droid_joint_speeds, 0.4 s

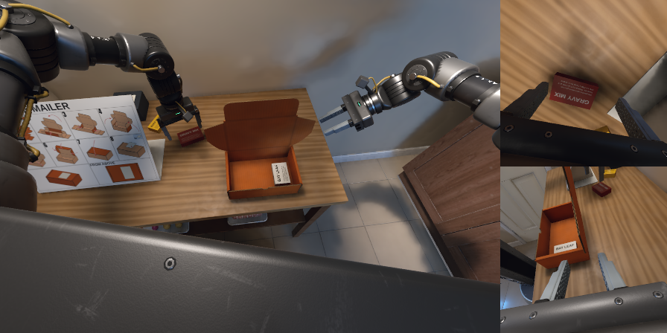R joints 80 33 -96 64 -56 48 27, 585 -168 972, -21 78 -59, 97 24 -2, 46. L joints 93 33 -122 83 -60 7 -1, 565 321 887, -2 0 -100, -61 79 1, 108. Torso joints 795. Base. Head 8 60. Camera 116 10 1474, 49 7 -87, 14 -99 0

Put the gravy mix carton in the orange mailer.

[0.00, 0.00, 0.00, 0.01, 0.00, -0.01, 0.00, 0.58, -0.09, -0.13, -0.06, -0.34, 0.08, 0.13, -0.28, 0.02, 0.002, 0.000, 0.000, 0.000, 0.00, 0.00]
